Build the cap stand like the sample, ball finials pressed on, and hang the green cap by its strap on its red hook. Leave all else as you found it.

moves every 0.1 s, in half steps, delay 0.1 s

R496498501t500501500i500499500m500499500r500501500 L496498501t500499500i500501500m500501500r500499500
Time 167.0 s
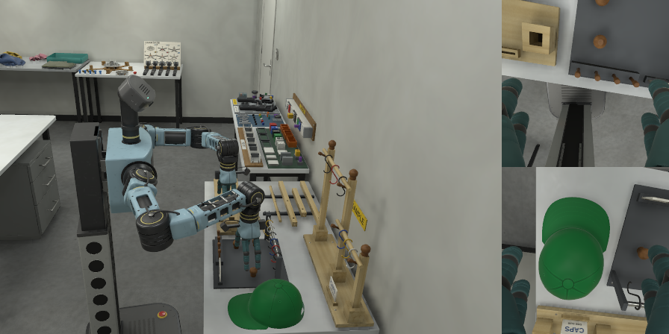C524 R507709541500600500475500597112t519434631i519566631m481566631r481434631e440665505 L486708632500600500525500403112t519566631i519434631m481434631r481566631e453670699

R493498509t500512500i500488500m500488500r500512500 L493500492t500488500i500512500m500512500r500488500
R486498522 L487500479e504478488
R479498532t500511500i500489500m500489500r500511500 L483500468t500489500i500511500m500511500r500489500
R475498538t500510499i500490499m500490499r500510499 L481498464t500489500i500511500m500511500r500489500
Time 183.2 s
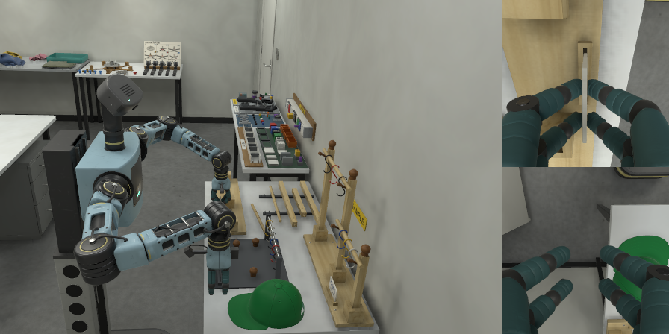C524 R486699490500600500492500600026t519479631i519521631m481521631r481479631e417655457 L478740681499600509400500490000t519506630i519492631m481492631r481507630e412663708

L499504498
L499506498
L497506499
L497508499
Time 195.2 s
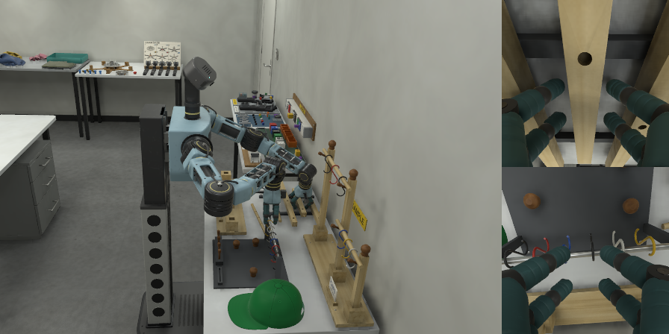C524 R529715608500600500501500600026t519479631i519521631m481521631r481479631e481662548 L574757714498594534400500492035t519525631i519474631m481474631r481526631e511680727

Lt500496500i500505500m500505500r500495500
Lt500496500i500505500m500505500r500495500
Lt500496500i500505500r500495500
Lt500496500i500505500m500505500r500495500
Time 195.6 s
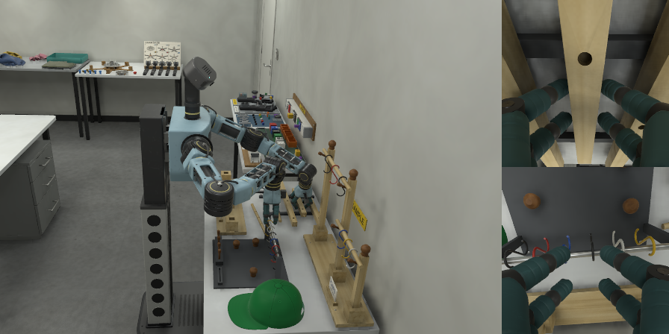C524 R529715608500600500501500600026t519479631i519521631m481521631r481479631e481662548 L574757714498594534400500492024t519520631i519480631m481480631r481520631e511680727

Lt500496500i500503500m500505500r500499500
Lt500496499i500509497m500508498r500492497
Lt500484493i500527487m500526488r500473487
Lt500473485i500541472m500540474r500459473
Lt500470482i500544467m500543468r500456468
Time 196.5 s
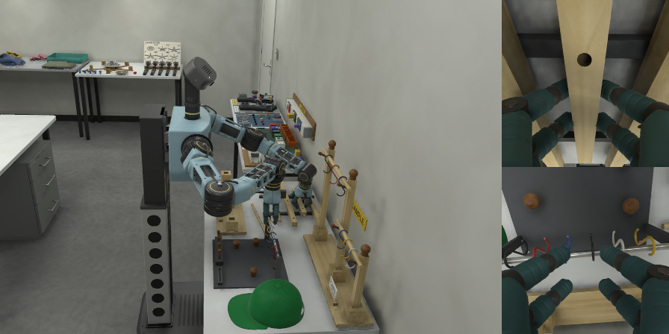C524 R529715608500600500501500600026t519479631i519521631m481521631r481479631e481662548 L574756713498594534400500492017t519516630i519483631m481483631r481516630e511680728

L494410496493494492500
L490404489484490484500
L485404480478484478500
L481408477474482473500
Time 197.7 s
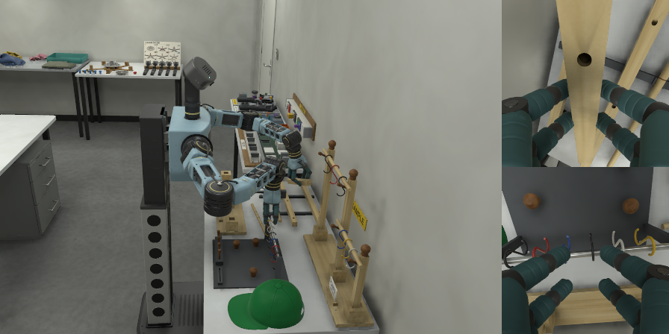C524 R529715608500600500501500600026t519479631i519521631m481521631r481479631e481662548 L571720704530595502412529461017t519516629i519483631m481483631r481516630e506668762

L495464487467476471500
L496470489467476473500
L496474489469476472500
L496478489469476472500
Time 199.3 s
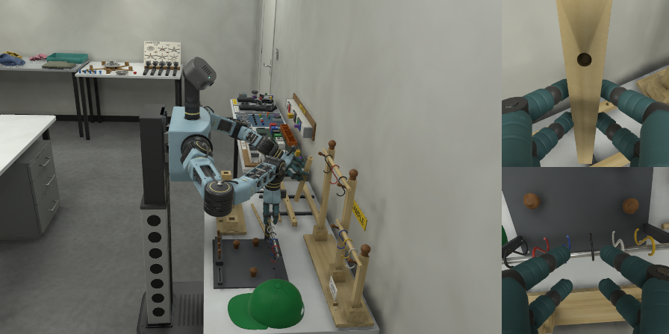C524 R529715608500600500501500600026t519479631i519521631m481521631r481479631e481662548 L571705692585550485473516405017t519516629i519483631m481483631r481516630e493685770

L480450448476466479500e506574407
L481448451481470481500e503570404
L484456461485474486500e500554413
L488470477e499534441
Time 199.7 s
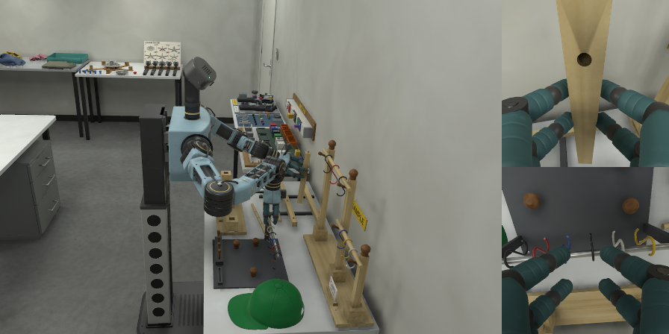C524 R529715608500600500501500600026t519479631i519521631m481521631r481479631e481662548 L569698684592538495493504400017t519516629i519483631m481483631r481516630e494696757

Lt500473485i500544467m500543467r500458470
L495494498
hold
hold
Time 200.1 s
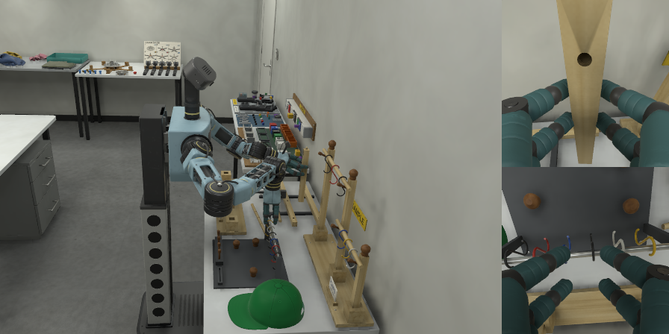C524 R529715608500600500501500600026t519479631i519521631m481521631r481479631e482662548 L568694681594535500500500400017t519516630i519483631m481483631r481516630e494701750

hold
hold
hold
B495498501
B485495503
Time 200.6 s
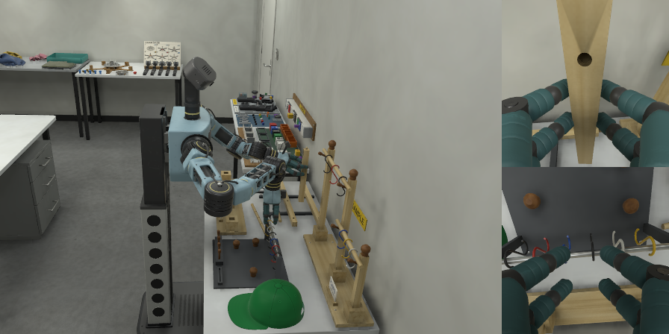C524 R529715608500600500501500600026t519479631i519521631m481521631r481479631e481662548 L568694681594535500500500400017t519516630i519483631m481483631r481516630e494701750

B474491505
B464488506
B455485508
B448483509
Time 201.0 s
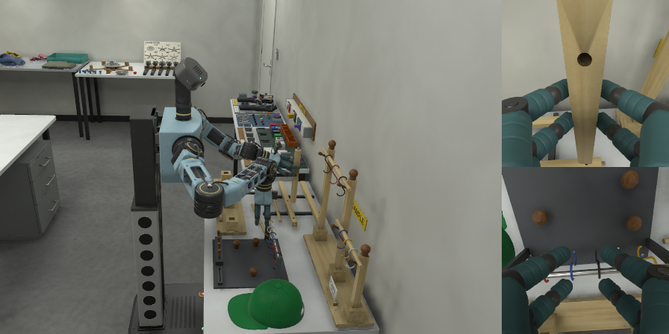C524 R518715605500600500499500600026t519479631i519521631m481521631r481479631e473662545 L556694678594535501501500400017t519516630i519483631m481483631r481516630e484701746

B443481510
B439479511
B436478511
B436479511
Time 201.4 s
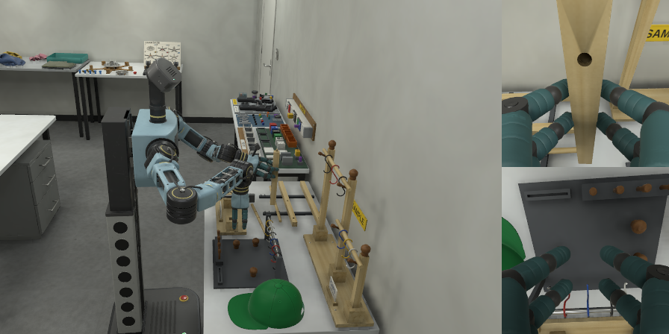C524 R496715597500600500496500600026t519479631i519521631m481521631r481479631e454662536 L532694671594535504505500400017t519516630i519483631m481483631r481516630e459701737

B438479511
B441480511
B446482510
B453485508
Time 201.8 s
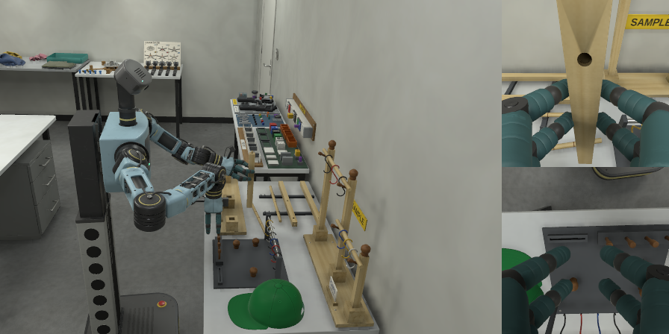C524 R473715587500600500493500600026t519479631i519521631m481521631r481479631e433662525 L506694663593535507508500400017t519516630i519483631m481483631r481516630e431701727

B462487507
B471490505
B481494503
hold
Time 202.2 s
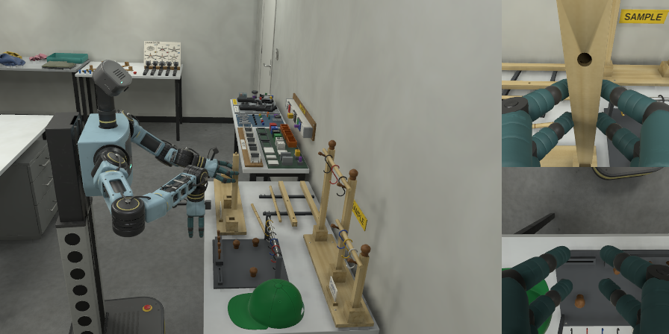C524 R460715581500600500491500600026t519479631i519521631m481521631r481479631e420662518 L491694657593535509510500400017t519516630i519483631m481483631r481516630e413701719

hold
hold
hold
hold
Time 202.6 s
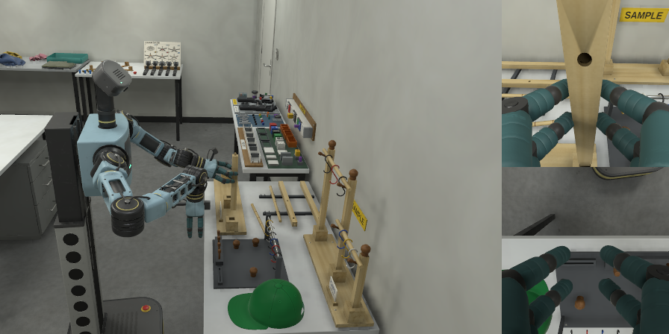C524 R460715581500600500491500600026t519479631i519521631m481521631r481479631e418662517 L492695658593535509510500400017t519516630i519483631m481483631r481516630e411701719

hold
hold
hold
hold
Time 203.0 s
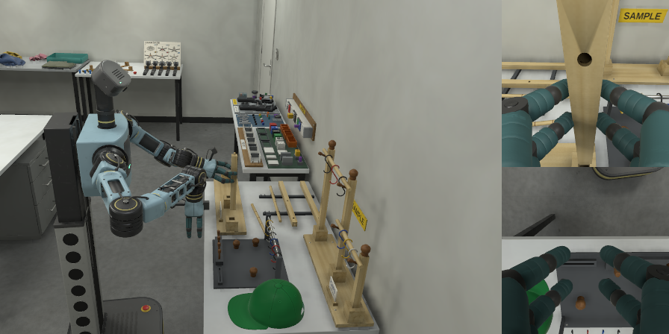C524 R459715581500600500491500600026t519479631i519521631m481521631r481479631e418662517 L491694657593535509510500400017t519516630i519483631m481483631r481516630e411701718

hold
hold
R510510511 L496518501e485516494
R527526524 L497538503e473530490
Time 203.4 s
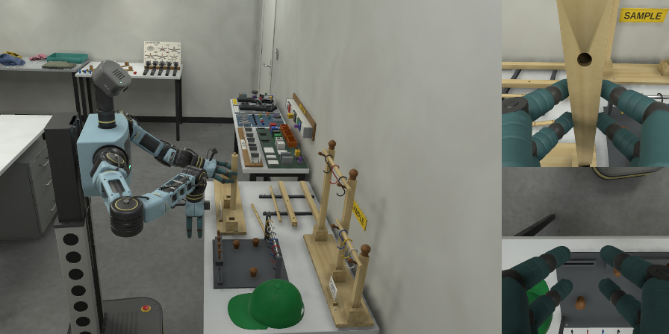C524 R460715581500600500491500600026t519479631i519521631m481521631r481479631e418662517 L491694657593535509510500400017t519516630i519483631m481483631r481516630e411701718

R550546542 L497554503501498497500e467534490
R568560555 L497554503e467532490
R577570562 L496538501e476522491
R582574567 L496520501e485514494
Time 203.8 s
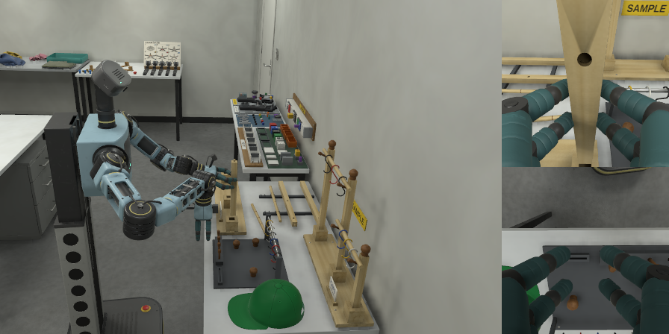C524 R468723587499600500491500600026t519479631i519521631m481521631r481479631e425668522 L491702657593534510511501401017t519516630i519483631m481483631r481516630e406705717

R583576569
R580576566
R562580551
R539580533
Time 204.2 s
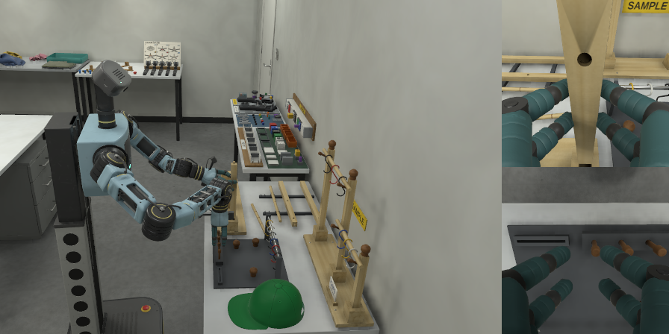C524 R482736598499600500491500600026t519479631i519521631m481521631r481479631e437677535 L491704657594534510511501401017t519516630i519483631m481483631r481516630e404707716

R519572517
R504558507
R501536502
hold
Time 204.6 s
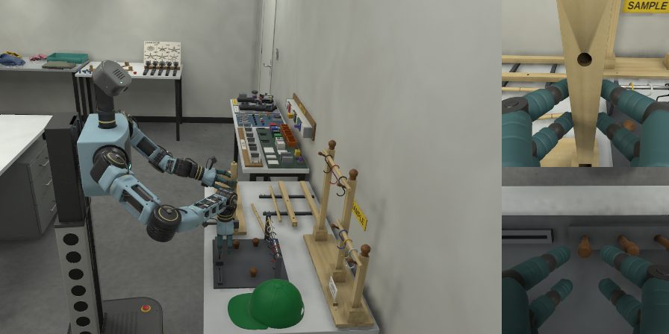C524 R486747601499600500491500600026t519479631i519521631m481521631r481479631e439682541 L491704657594534510511501401017t519516630i519483631m481483631r481516630e404707716

hold
Lt500474486m500543466
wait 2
L498500501
L496504499
L496506499501500502500
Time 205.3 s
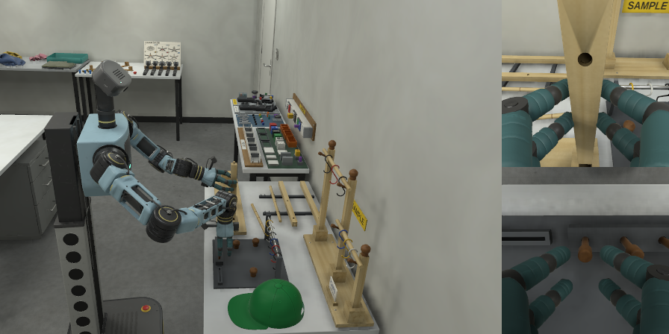C524 R486749601500600500491500600026t519479631i519521631m481521631r481479631e439683541 L491704658594534510511501401017t519516630i519483631m481483630r481516630e404707716

L493508498
L496510499
L496512499
L496512501
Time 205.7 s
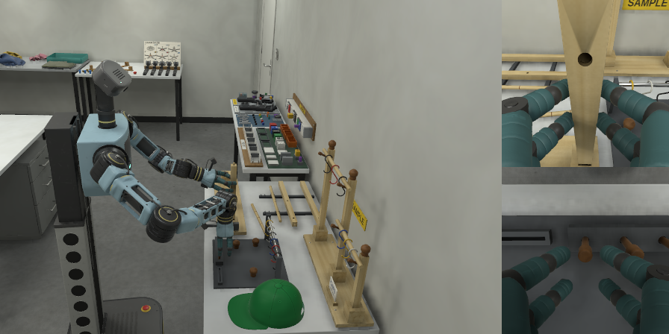C524 R486749601500600500491500600026t519479631i519521631m481521631r481479631e439683541 L490706657593535510511501401017t519516630i519483631m481483630r481516630e404708716

L496512501
L498512501e487512494
L498514501e483516489
L498516501e482516489
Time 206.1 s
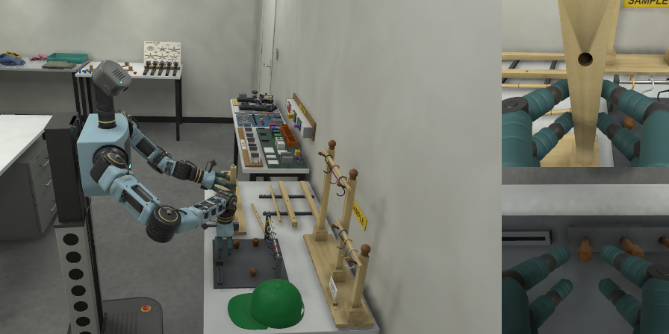C524 R486749601500600500491500600026t519479631i519521631m481521631r481479631e439683541 L490707657593534510511501401017t519517630i519484631m481483630r481516630e403708716

L498518501e485512494
L499520503
L499522503
L501522502
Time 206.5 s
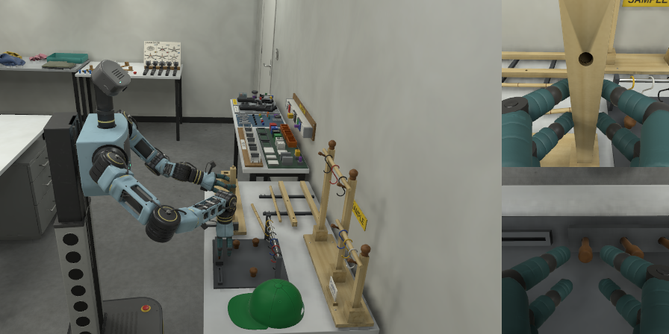C524 R486749601500600500491500600026t519479631i519521631m481521631r481479631e439683541 L490709657594534510511501401017t519517630i519484631m481483630r481516630e401711715

L501522502
L501522502
L499522503
L498522501
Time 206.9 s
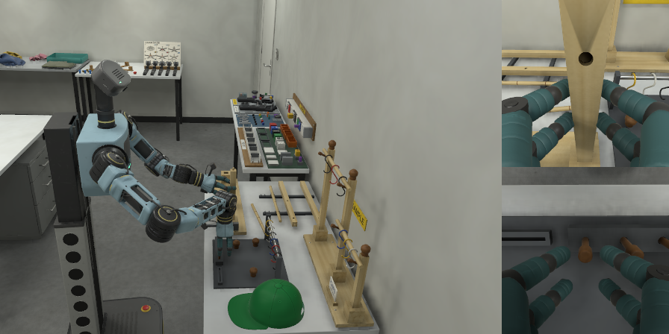C524 R486749601500600500491500600026t519479631i519521631m481521631r481479631e439683541 L490711657594534510511501401017t519517630i519484631m481484630r481516630e400711714

L498522501
L498524501e485512493
L499524503e480516490
L499524503e480516490
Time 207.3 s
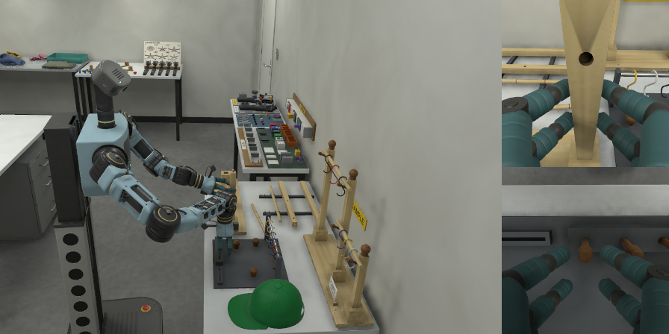C524 R486749601500600500491500600026t519479631i519521631m481521631r481479631e439683541 L490714657593534510511501401017t519517630i519484631m481484630r481516630e399712714

L499522503
L498522501
L500522500
L500524500
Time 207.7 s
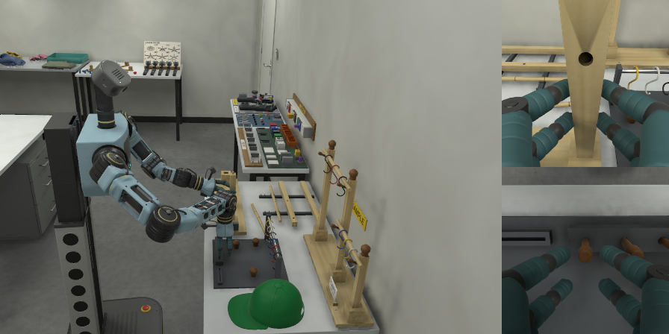C524 R486749601500600500491500600026t519479631i519521631m481521631r481479631e439683541 L490716657594534510511501401017t519517630i519484631m481484630r481516630e396714713

L498524501
L498524501
L499524503e488506496
L501526502e484510491
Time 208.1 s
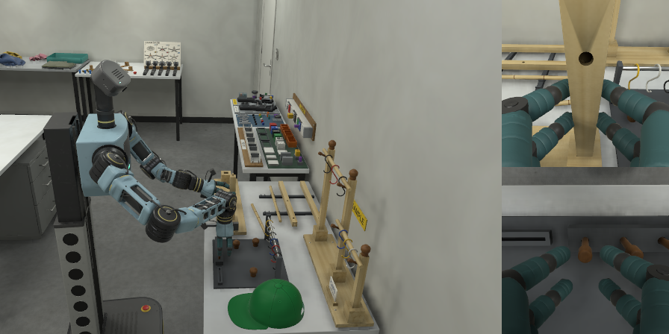C524 R486749601500600500491500600026t519479631i519521631m481521631r481479631e439683541 L490718657594534511511501401017t519517630i519484631m481484630r481516630e396714713

L500526500e481512488
L498524501e482512489
L498530501t500472484i500543468m500542469r500457469
hold
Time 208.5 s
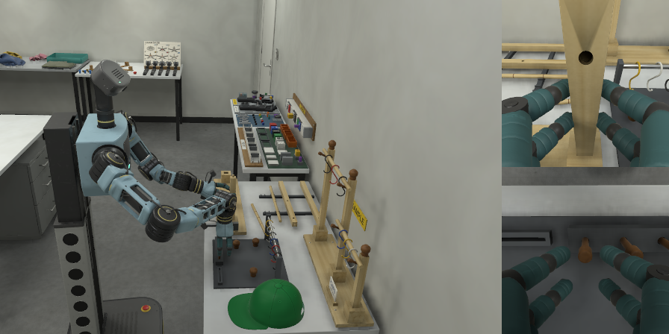C524 R486748601500600500491500600026t519479631i519521631m481521631r481479631e439683541 L490719657594533511511501401017t519517630i519484631m481484630r481516630e393716711

L501500502501500502500
hold
hold
hold
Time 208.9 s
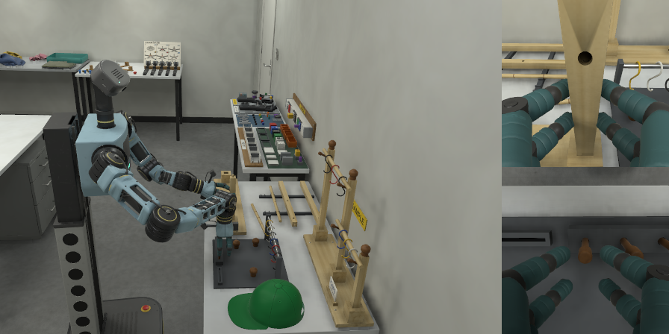C524 R486749601500600500491500600026t519479631i519521631m481521631r481479631e439683542 L490719657594534511511501401017t519516629i519483631m481484630r481516630e393716710

hold
hold
L497504499
L497508499
L497512499501502502500
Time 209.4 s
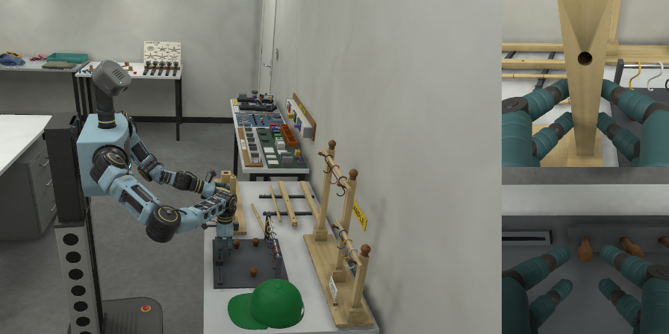C524 R486749601500600500491500600026t519479631i519521631m481521631r481479631e439683541 L490719657594534511511501401017t519516629i519483631m481484630r481516630e393716710

L498516501
L498520501
L498524501e499498504
L498530501
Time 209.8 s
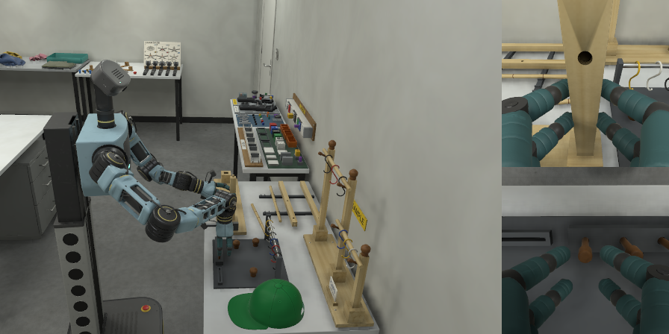C524 R486748601500600500491500600026t519479631i519521631m481521631r481479631e439683541 L490719657594534510510501401017t519516629i519483631m481484630r481516630e393716710

L498534501
L498538501
L503502501500500500500
L501500502499500503500
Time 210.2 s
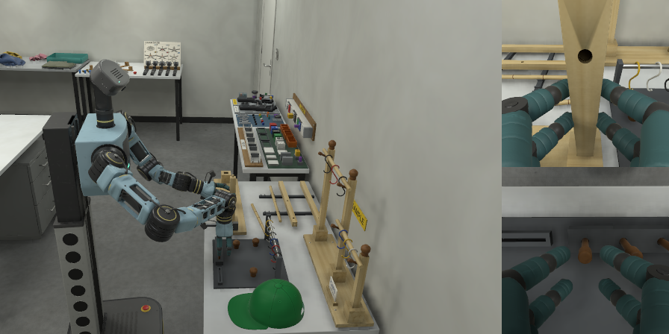C524 R485748601500600500491500600026t519479631i519521631m481521631r481479631e439683542 L490720657594532510510501401017t519516629i519483631m481484630r481516630e393716711

hold
L500502500
L498504501500500500500
hold
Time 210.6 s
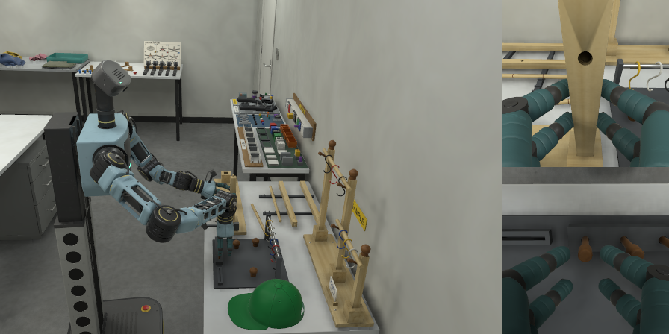C524 R486749601500600500491500600026t519479631i519521631m481521631r481479631e439683541 L490719657594534510510501401017t519516629i519483631m481484630r481516630e393716711

hold
L498506501501500502500
L498510501
L498514501
L498520501
L498524501
L498528501
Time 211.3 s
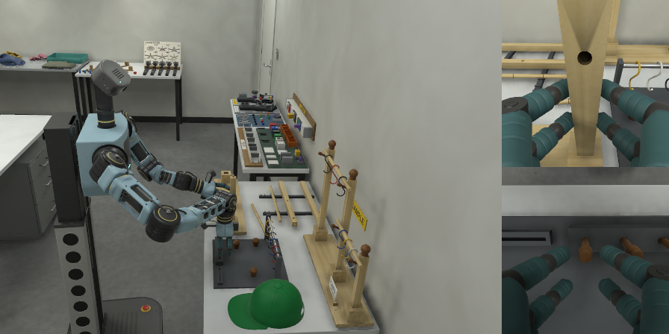C524 R486748601500600500491500600026t519479631i519521631m481521631r481479631e439682541 L490719657594534510511501401017t519516629i519483631m481484630r481516630e393716710

L498532501
L498536501
L498540501
L500544500
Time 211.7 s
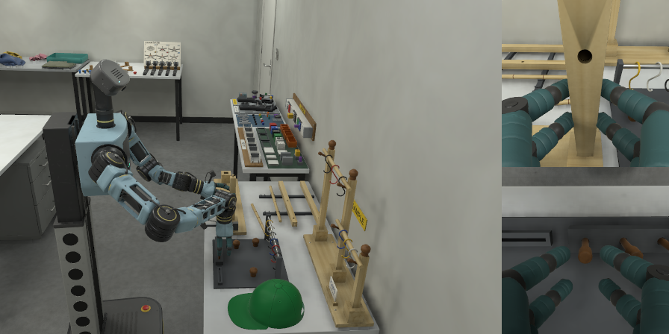C524 R485748601500600500491500600026t519479631i519521631m481521631r481479631e439683542 L490720657594532510511501401017t519516629i519483631m481484630r481516630e392716710

L503502501501500502500
L504502501500500500500
hold
hold
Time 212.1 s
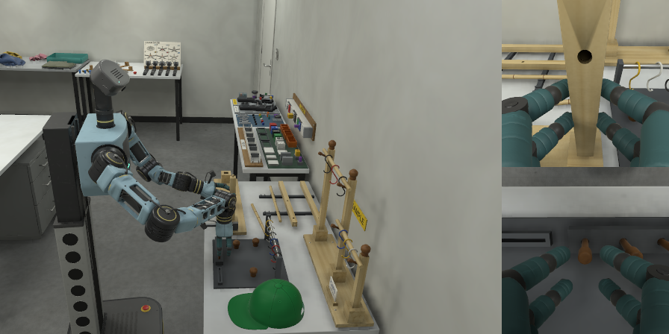C524 R486749601500600500491500600026t519479631i519521631m481521631r481479631e439683542 L490719657594533510511501401017t519516629i519483631m481484630r481516630e392717710

hold
hold
L501506502
L499510503
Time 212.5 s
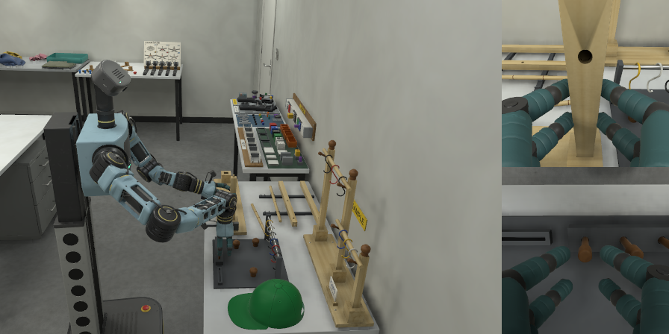C524 R486749601500600500491500600026t519479631i519521631m481521631r481479631e439683541 L491719657594532510511501401017t519516629i519483631m481484630r481516630e392717710

L499514503
L498518501
L498524501
L500528500
L501532502
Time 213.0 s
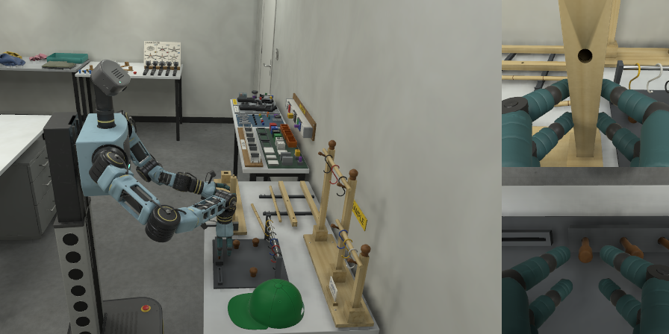C524 R486748601500600500491500600026t519479631i519521631m481521631r481479631e439682541 L490720657594532511511501401017t519516629i519483631m481484630r481516630e392717710

L501536502
L501540502
L501544502
L504502501500500500500
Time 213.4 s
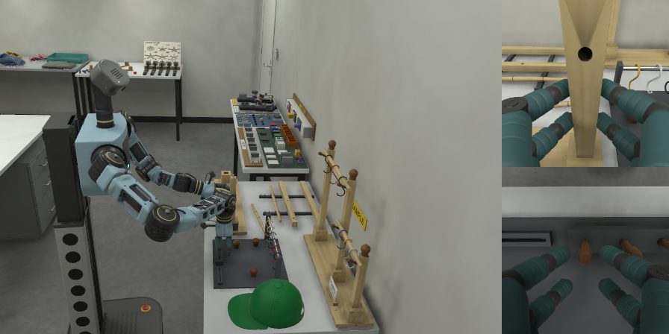C524 R485748601500600500491500600026t519479631i519521631m481521631r481479631e439683542 L490720657595530510511501401017t520516629i519483631m481483630r481516630e391717710

L503502501499500504500
L505504502500500500500
hold
hold
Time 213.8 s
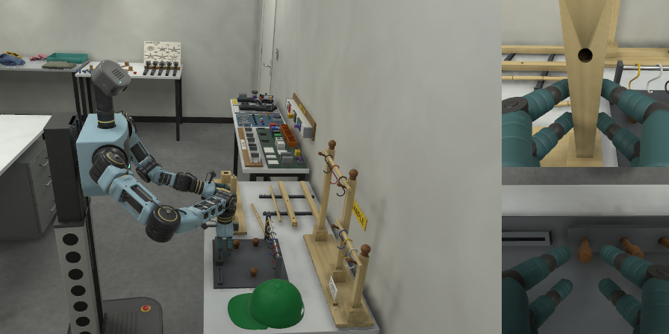C524 R486749601500600500491500600026t519479631i519521631m481521631r481479631e439683542 L491720657594532510511501401017t519516629i519483631m481483630r481516630e391717709

hold
hold
hold
hold
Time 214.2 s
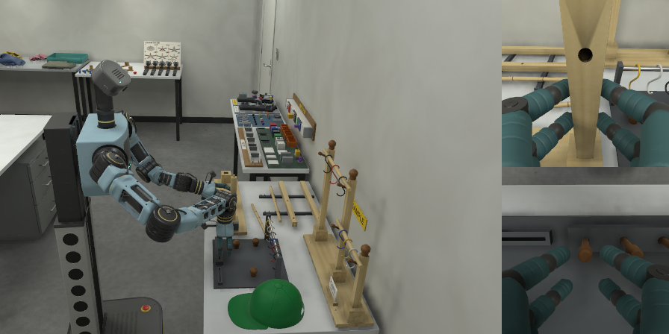C524 R486749601500600500491500600026t519479631i519521631m481521631r481479631e439683541 L491720657594531510511501401017t519516629i519483631m481484630r481516630e391717709

Rt500502500i500497500m500497500r500502500
Rt500505500i500494500m500494500r500505500
R500502500
Rt500505500i500494500m500494500r500505500
Rt500505500i500494500m500494500r500505500
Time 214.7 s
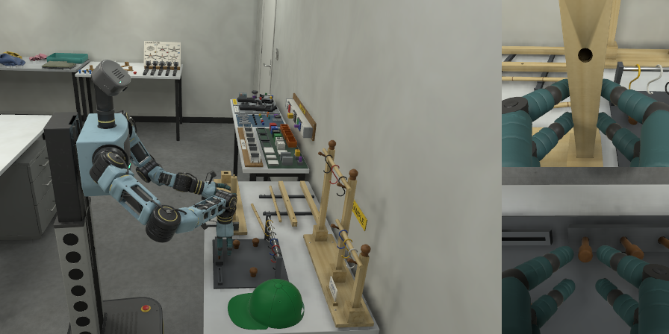C524 R486749601500600500491500600018t519483631i519517631m481517631r481482631e439683541 L491720657595531511511501401017t519516629i519483631m481484630r481516630e391717709

Rt500505500i500494500m500494500r500505500
Rt500505500i500494500m500494500r500505500
Rt500499500i500499500m500494500r500505500
Rm500494500r500505500
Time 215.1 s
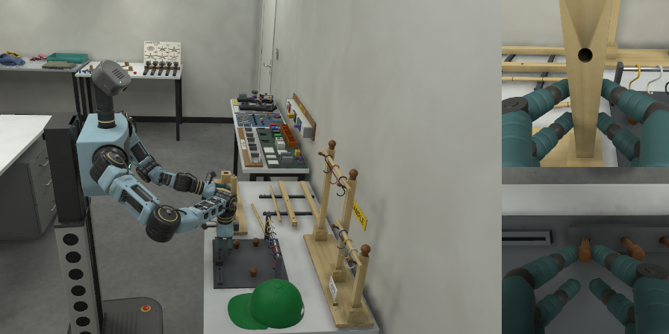C524 R486749601500600500491500600009t519487631i519513632m481511631r481488631e439683541 L491720657595531511511501401017t519516629i519483631m481484630r481516630e391717709

Rr500505500
Rr500505500
Rt500503499i500494498m500496498r500503499
Rt500507498i500489496m500491496r500507496
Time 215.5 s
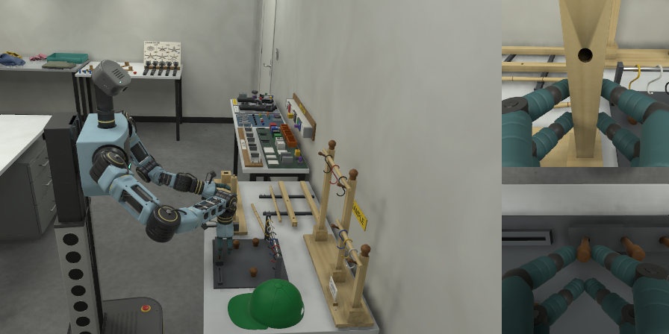C524 R486749601500600500491500600011t519485631i519513632m481506632r481492632e439683541 L491720657595531511511501401017t519516629i519483631m481484630r481516630e391717709

Rt500508497i500488495m500489494r500509495
Rm500491495
Rm500490495
hold
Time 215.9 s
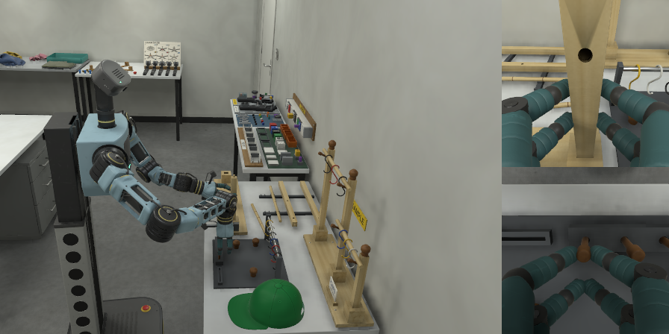C524 R486749601500600500491500600008t519487631i519511631m481505631r481493631e439683541 L491720657595531510511501401017t519516629i519483631m481484630r481516630e391717709

Rr500509496
Ri500488495
Rm500490495
Rt500507497r500510495
Rm500489495
Rt500508497
Ri500487494
Rr500511495
Rm500488494
Ri500486494
hold
Rt500509497
hold
R501496502 Lt500481491i500532482m500530483r500469483
R501488502 L498506501t500495498i500508497m500508497r500492497
R501476502 L490504501t500502500i500498500m500498500r500502500
